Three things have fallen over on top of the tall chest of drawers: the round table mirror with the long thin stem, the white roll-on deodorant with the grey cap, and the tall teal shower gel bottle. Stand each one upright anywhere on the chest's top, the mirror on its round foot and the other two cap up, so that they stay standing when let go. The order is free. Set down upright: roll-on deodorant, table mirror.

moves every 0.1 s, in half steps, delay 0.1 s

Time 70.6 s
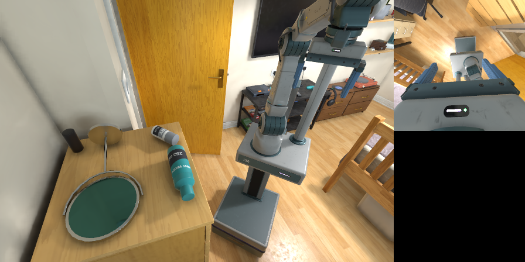C540 R585567373500600500413500549110e595554447

hold
R485502494499498502500
R463504484501494503500
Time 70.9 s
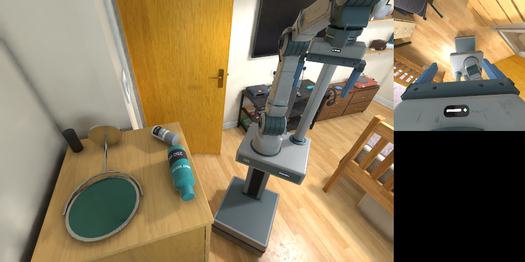C540 R585567373500600499413500549110e595554447

R437510475502486505500
R418520467502478510500
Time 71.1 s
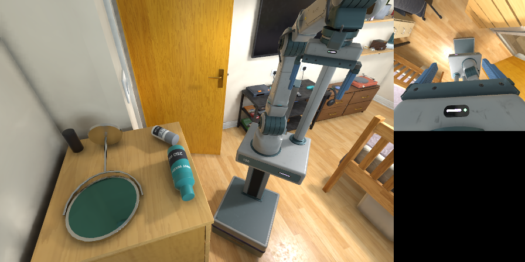C540 R578568370498600500410498544110e594554443

R407526464503476512500
R402530464505476513482
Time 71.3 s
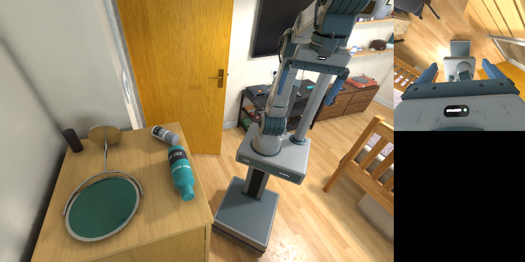C540 R571570367495600501408495538110e594554441

R399534462505476513500
R397534462506478511500
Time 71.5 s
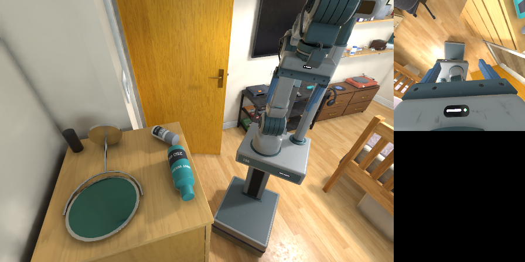C540 R558574362489599502404489527092e591554434

R396534464506480511500
R398538464509480510500
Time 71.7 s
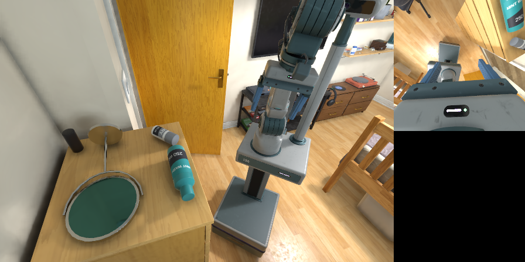C540 R549577359486599504403486521092e590555431

R400538465509480510500
R398536464509480510500
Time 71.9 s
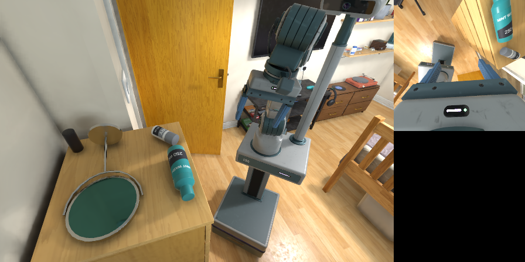C540 R536582355481598506403481511092e586557422

R397536466511480509500
R399536467513480510500
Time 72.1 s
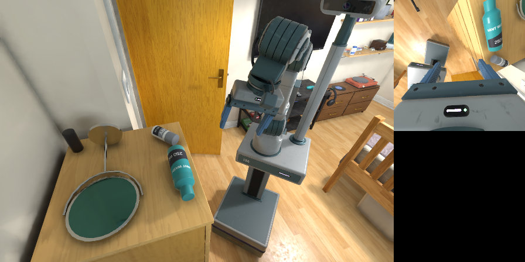C540 R525585351478597509403477503092e582559415

R401538466514478508500
R402536469516478509500
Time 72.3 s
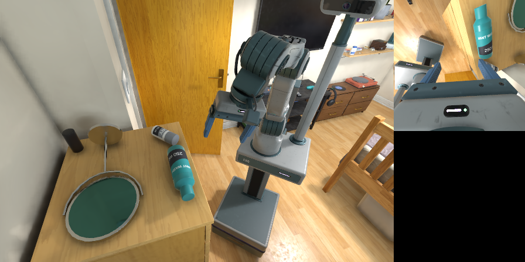C540 R514589347474596513403475494092e577562407

R408536471517480507500
R416534472517482505500
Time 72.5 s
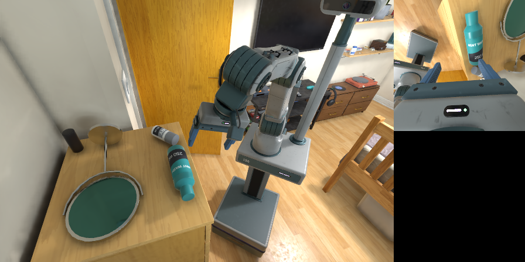C540 R506592345471594516405473487092e574564404

R433530478513484506500
R452526481507490503500
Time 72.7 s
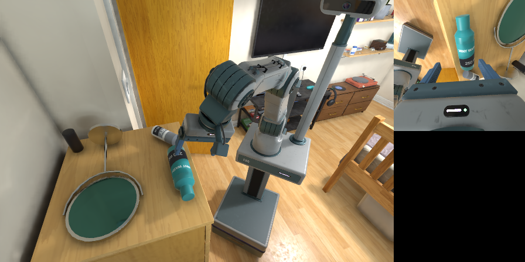C540 R498596342469593520406473479092e568569397

R472514490504496502500
hold
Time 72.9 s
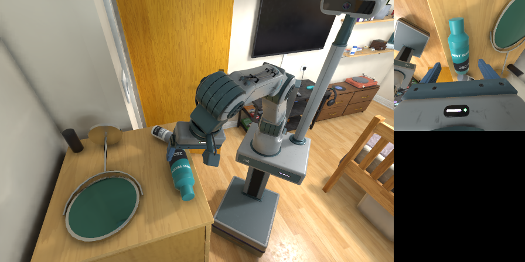C540 R493598340467592521407473475092e563574392

hold
R501498503
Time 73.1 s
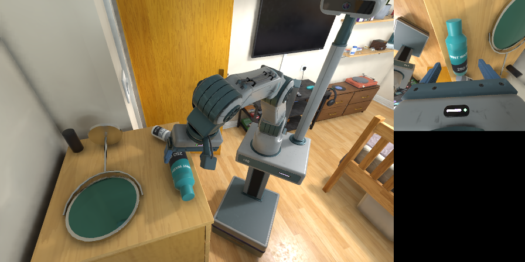C540 R493598340467592521407473475092e563574392

hold
hold
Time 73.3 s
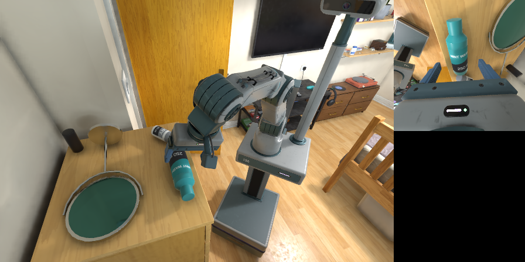C540 R493598340467592521407472475092e563574392

R493514501508500491500
R488526503517500481500
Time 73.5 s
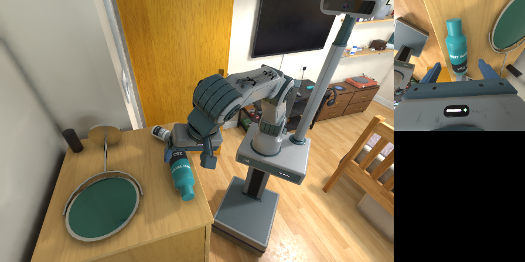C540 R493598340468592522407473475092e563574392

R484532502517500481500
R489526504512500488500
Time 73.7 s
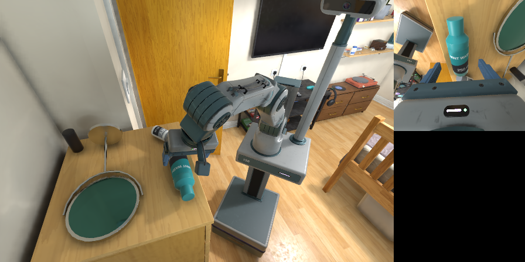C540 R491602340475593528405482473092e558580388

R498518510508500491500
R496520509508502491500e483530479
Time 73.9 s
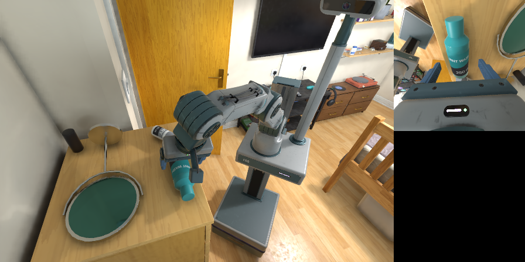C540 R490604341478592532405487472092e554584385

R492526508511502490500e492536468
R494530508511500490500e499528471
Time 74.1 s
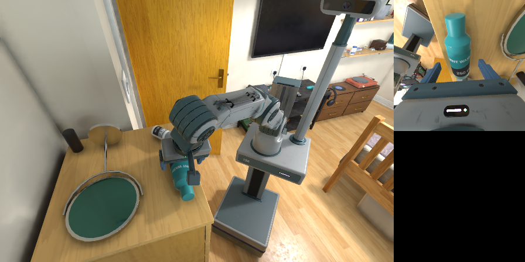C540 R489607342483592536404493473092e552589381

R496536514508500491500e504512486
R495538517508500492500e509496500
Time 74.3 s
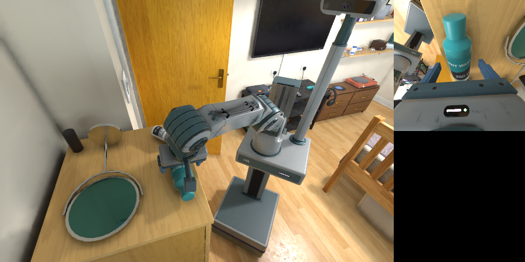C540 R489611343486591539404497473092e553590379

R494532515504500495500e514486504
R498520510e514486504
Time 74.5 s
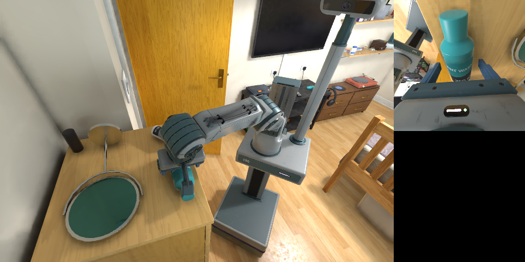C540 R488615345488591541404500473092e554589380

hold
hold
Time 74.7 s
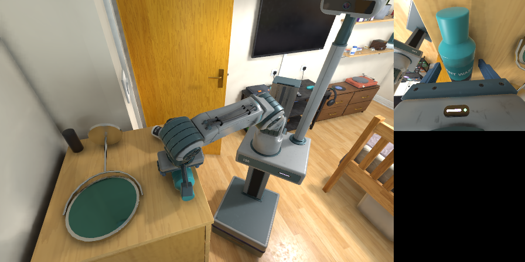C540 R488616345489591541404500473092e555588380

hold
R500500500500500500460
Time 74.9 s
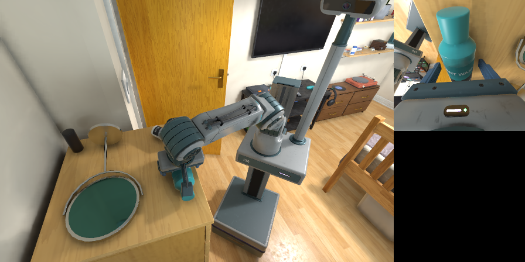C540 R488616345488591541404500473092e555588380

R500500500500500500460
R500500500500500500460
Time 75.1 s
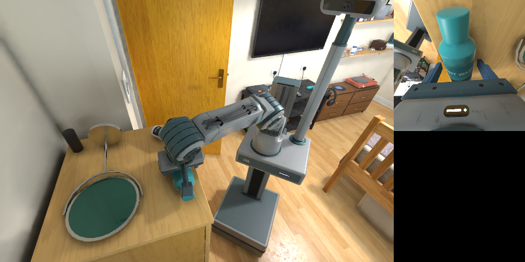C540 R488616345488591541404500473071e555588380

R500500500500500500460
R500500500500500500490
R503488503498500499490
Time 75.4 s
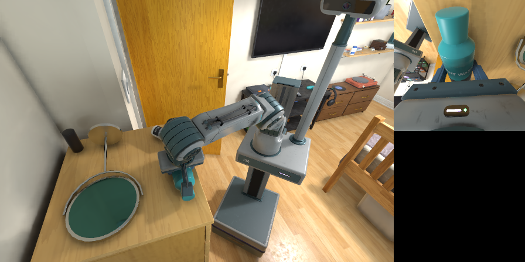C540 R488616345488591541404500473057e555588380

R509470508494500498490
R515452506483498495500
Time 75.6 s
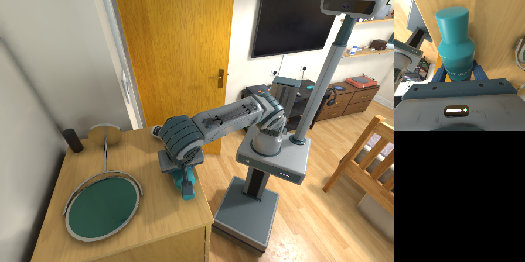C540 R489614346489591540404500473057e555588380

R515442500469496491500
R508444486460494487500
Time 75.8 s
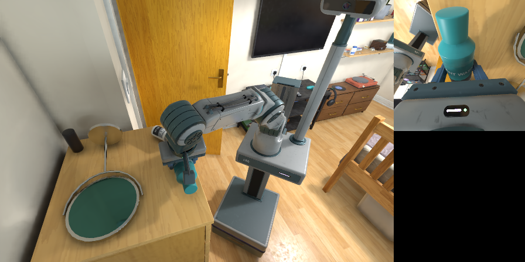C540 R490609346491594532404500472057e555585383

R501452472454492486500
R498462460450488485500
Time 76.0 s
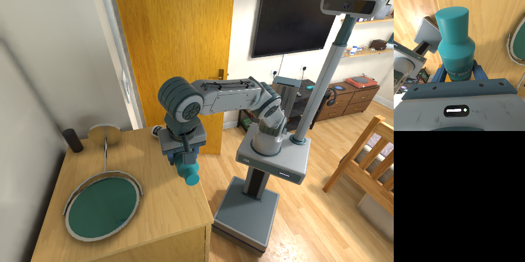C540 R491602343496599512405500468057e552582389

R498466454448488484500
R496468448449488482500
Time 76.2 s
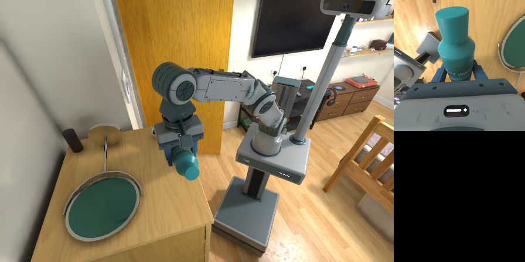C540 R491600339500600498407500464057e550582391

R495472446449486482500
R495480446447486481500
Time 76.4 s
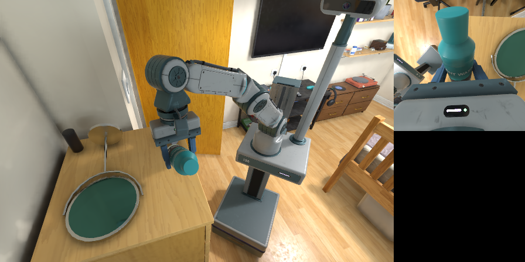C540 R491597334507598480408498460057e546583393

R497482446447486481500
R499484447449486478500
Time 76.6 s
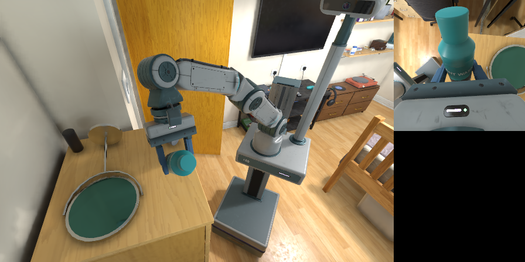C540 R490595328515591462410497456057e543583396

R497490446449488476500
R496494448450490474500
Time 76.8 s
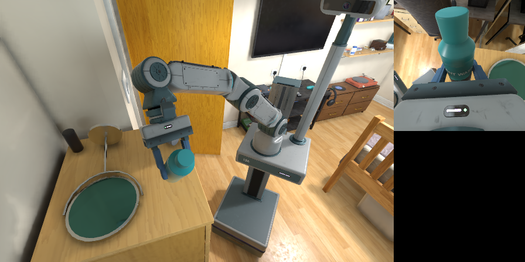C540 R490594322525581448413495451057e540584399

R500494454454492471500
R499502462458496471500
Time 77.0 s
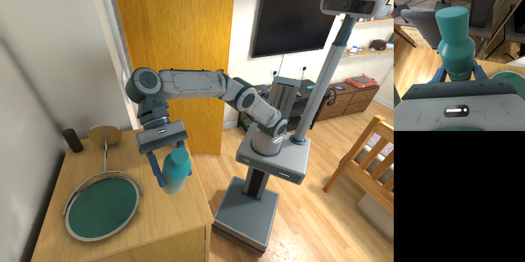C540 R490593317534568435414495449057e538584401

R498510471464498471500
R502516481475498478500
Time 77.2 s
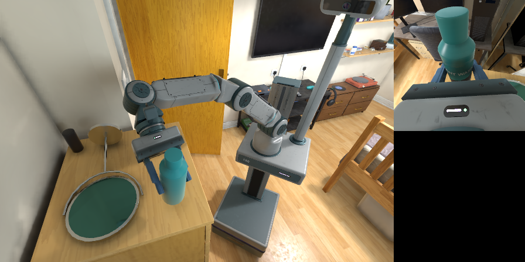C540 R490594312544551426414498448057e535585404

R501524492487500485500
R502520496494500493500
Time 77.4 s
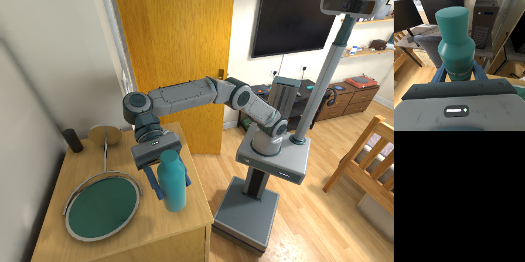C540 R490596311546545423415499448057e534585404

R500508500
hold
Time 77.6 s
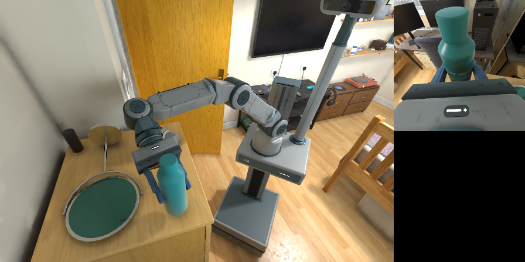C540 R490598311547543423415500448057e534585405

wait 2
R502502501
R502506501499500497500
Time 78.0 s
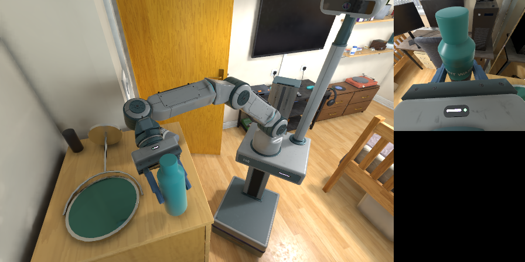C540 R490598311547543423415500448057e534585405

R500508500
R499510502
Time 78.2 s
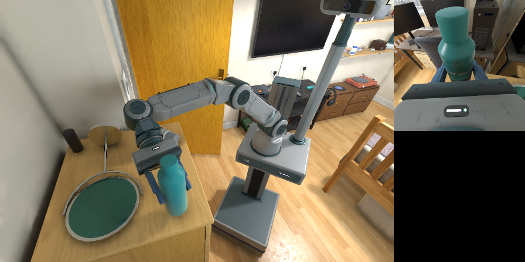C540 R490599311547542423415500448057e534585405

R499510502
R502508501
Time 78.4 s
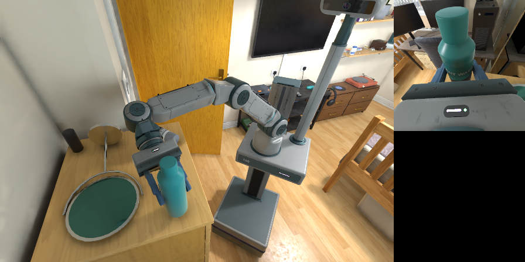C540 R490600311547542423415500448057e534585405

R500508500
R500508500
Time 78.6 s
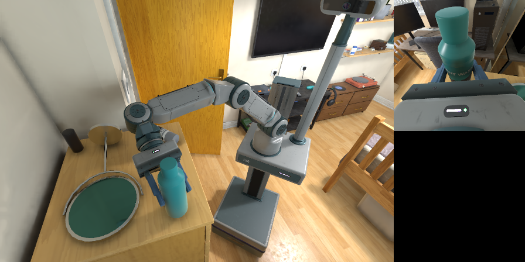C540 R490601311547542423415501448057e534585405

R500510500
R502510501
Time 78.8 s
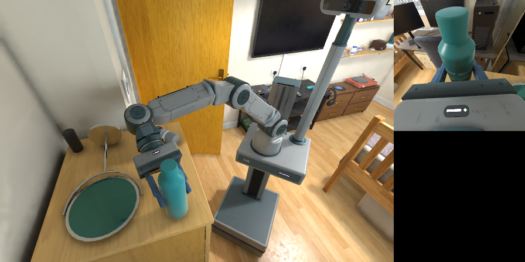C540 R490602311547542423415500448057e534585405

R501510503
R499508502
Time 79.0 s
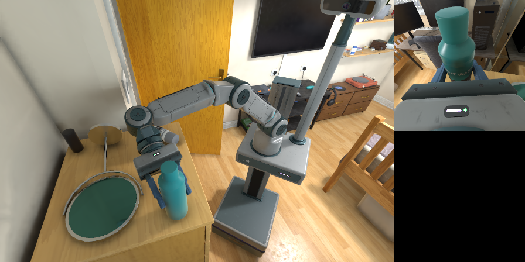C540 R490604311547542423415500448057e534584406

R500498500
hold
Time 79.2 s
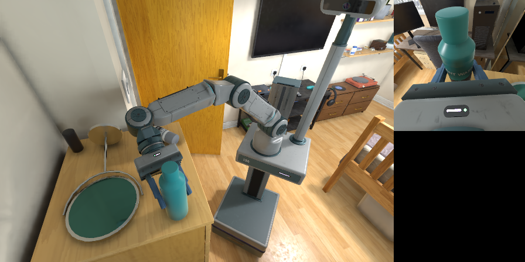C540 R490604311547542422415500448057e534585406

hold
hold
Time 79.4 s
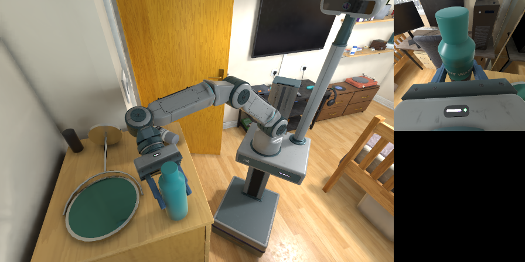C540 R490604311547542423415501448057e534585406

hold
hold
R499500502500500500535
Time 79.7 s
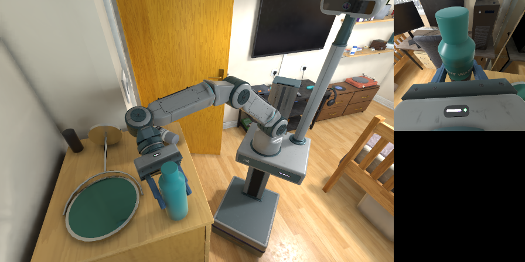C540 R490604311547542423415501448057e534585406

hold
hold
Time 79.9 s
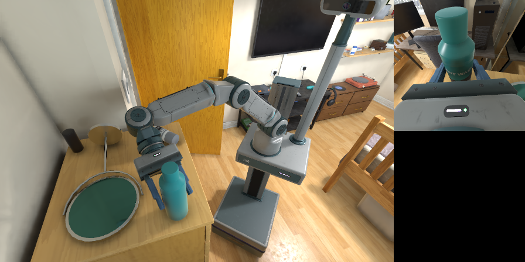C540 R490604311547542423415500448078e534585406

R500500500
hold
hold
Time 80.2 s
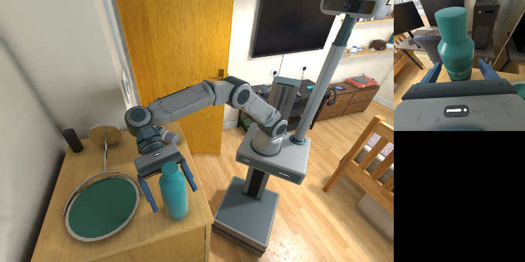C540 R490604311547542423415501448092e534585406

R488488523
R473476547501500503500
R469472567510498511500
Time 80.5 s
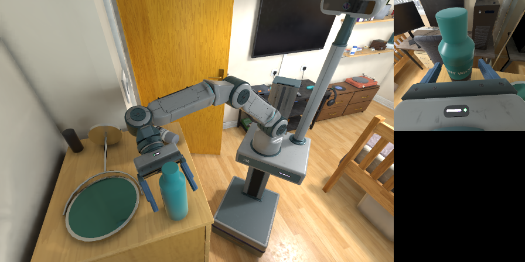C540 R488602314547542423415500448092e533584408

R474478574522496520500
R486488568531494529500
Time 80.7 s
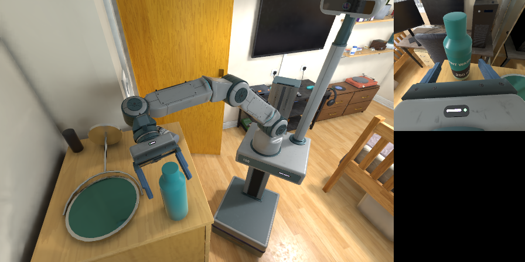C540 R485599322546549426415499447092e533584409

R495496561537492536500
R499502556541490537500
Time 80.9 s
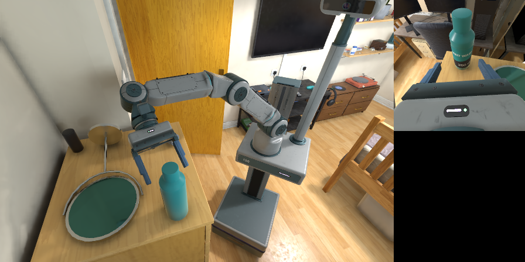C540 R483598329541562433417495445092e534583409

R501504553541490537500
R501504553541490537500
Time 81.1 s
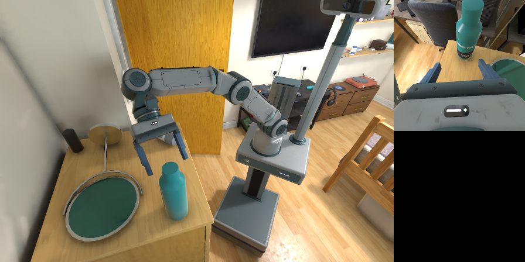C540 R483598335533577445419492441092e537581408

R502502555542490538484
R504500556542490538500
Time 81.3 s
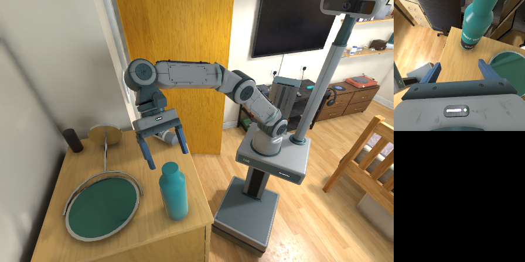C540 R483599339526585454422491438092e539580407

R503498558541490537500
R502496562541490537500
